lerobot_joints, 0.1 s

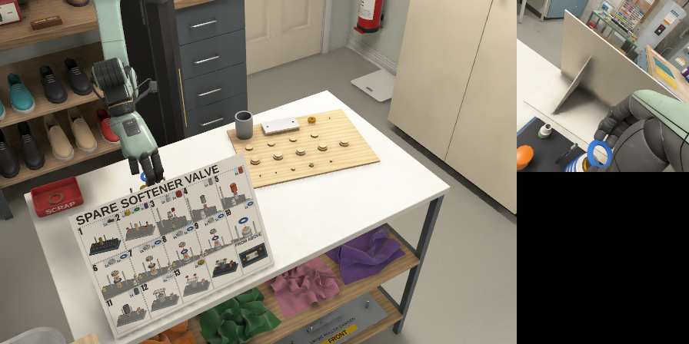R joints -25 30 102 9 -95 -11, 628 312 176, -1 0 -100, 77 64 0, 35, tips 19 29 148, 31 82 150, 8 84 150, -13 51 68. Torso joints 631. Base. Camera 1536 791 1042, -73 -16 -66, -20 98 -1
{"j1.pos": -25.0, "j2.pos": 29.5, "j3.pos": 101.6, "j4.pos": 9.0, "j5.pos": -95.2, "j6.pos": -11.0, "grip.pos": 30, "thumb_x.pos": 19.5, "thumb_y.pos": 29.1, "thumb_z.pos": 148.1, "index_x.pos": 30.7, "index_y.pos": 82.5, "index_z.pos": 149.5, "middle_x.pos": 7.9, "middle_y.pos": 83.9, "middle_z.pos": 149.8, "ring_x.pos": -13.3, "ring_y.pos": 50.8, "ring_z.pos": 67.6, "t1.pos": 630.8, "forward.pos": 0.0, "left.pos": 0.0, "turn_left.pos": 0.0}

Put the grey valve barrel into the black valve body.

{"j1.pos": -24.1, "j2.pos": 29.9, "j3.pos": 100.9, "j4.pos": 9.3, "j5.pos": -94.6, "j6.pos": -11.9, "grip.pos": 18, "thumb_x.pos": 21.5, "thumb_y.pos": 52.9, "thumb_z.pos": 141.3, "index_x.pos": 29.1, "index_y.pos": 71.9, "index_z.pos": 146.7, "middle_x.pos": 7.7, "middle_y.pos": 70.1, "middle_z.pos": 145.0, "ring_x.pos": -13.3, "ring_y.pos": 50.9, "ring_z.pos": 67.5, "t1.pos": 630.8, "forward.pos": 0.0, "left.pos": -0.1, "turn_left.pos": 0.0}
